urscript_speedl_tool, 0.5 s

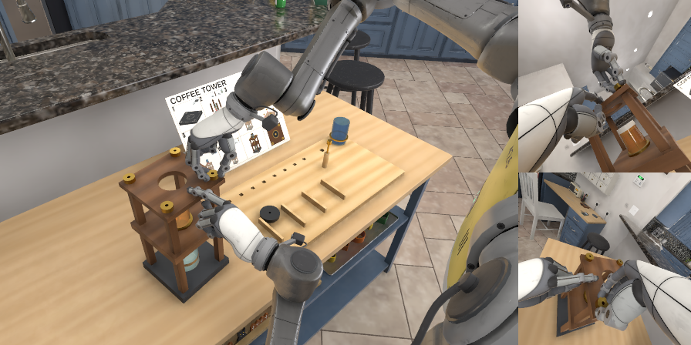R -86 514 597, 0 100 0, -98 0 -18, 14, tips 16 34 133, 25 65 135, 5 64 133, -11 44 67. L -105 585 524, -75 49 44, 43 87 -24, 0, tips 27 -85 102, 31 -119 131, 5 -44 70, -11 -40 63. Base. Camera 836, 2 65 76, 100 -2 0

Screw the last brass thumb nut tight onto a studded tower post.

speedl(in_tool([0.001, -0.002, -0.001, 0.01, 0.01, 1.23]), a=5) # right
rq_move(255) # right
set_thumb([-0.008, -0.045, 0.030]) # right
set_index([0.004, 0.023, 0.013]) # right
set_middle([0.002, 0.021, 0.012]) # right
set_ring([0.000, 0.003, -0.009]) # right
speedl(in_tool([0.000, 0.000, 0.000, 0.00, 0.00, 0.00]), a=5) # left
rq_move(255) # left
set_thumb([0.000, 0.000, 0.000]) # left
set_index([0.000, 0.000, 0.000]) # left
set_middle([0.000, 0.000, 0.000]) # left
set_ring([0.000, 0.000, 0.000]) # left
set_base([0.000, 0.000, 0.000])
